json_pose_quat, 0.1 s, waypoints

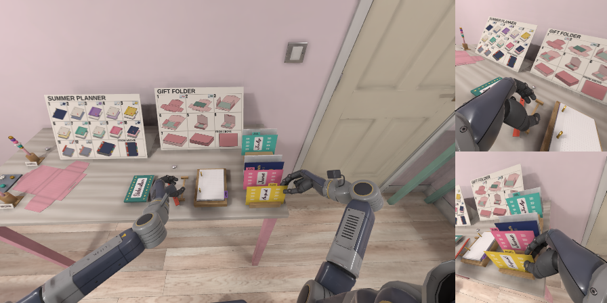R 478 -247 99, 5 76 -65, 99 -12 -6, 10, tips 15 34 124, 24 59 125, 6 59 125, -10 40 66, -21 39 59. L 533 147 83, 60 -48 -65, -70 -70 -13, 29, tips 15 -25 124, 24 -69 125, 6 -69 125, -10 -40 66, -21 -39 59. Base. Camera 114 -6 665, 71 -6 -70, -8 -100 0
{"right": {"position": [0.478, -0.247, 0.099], "rotation": [0.299, -0.687, -0.592, -0.296], "gripper": 0.010, "thumb": [0.015, 0.034, 0.124], "index": [0.024, 0.059, 0.125], "middle": [0.006, 0.059, 0.125], "ring": [-0.010, 0.040, 0.066], "little": [-0.021, 0.039, 0.059]}, "left": {"position": [0.533, 0.147, 0.083], "rotation": [0.104, 0.826, -0.375, 0.407], "gripper": 0.029, "thumb": [0.015, -0.025, 0.124], "index": [0.024, -0.069, 0.125], "middle": [0.006, -0.069, 0.125], "ring": [-0.010, -0.040, 0.066], "little": [-0.021, -0.039, 0.059]}, "base": [0.000, 0.000, 0.000]}

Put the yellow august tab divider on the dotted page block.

{"right": {"position": [0.477, -0.245, 0.099], "rotation": [0.300, -0.687, -0.592, -0.296], "gripper": 0.008, "thumb": [0.015, 0.034, 0.123], "middle": [0.007, 0.059, 0.125], "little": [-0.022, 0.039, 0.058]}, "left": {"rotation": [0.104, 0.826, -0.376, 0.407], "little": [-0.021, -0.039, 0.058]}, "base": [0.000, -0.001, 0.000]}
